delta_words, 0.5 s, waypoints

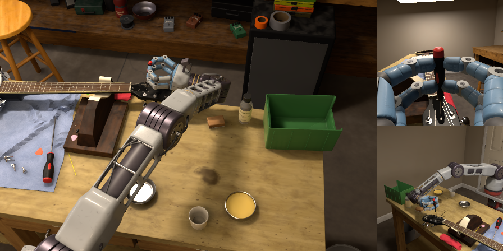R -164 1008 1032, -96 -19 23, 22 4 97, 9, tips 18 -13 130, 18 12 130, -18 9 131, -18 -10 131. Base. Camera 1194, -2 79 61, 100 2 0

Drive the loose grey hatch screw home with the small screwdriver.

R left 3 down 9 tipaway 0 close 9t500516488i501473478m501478484r501525480 B500500500
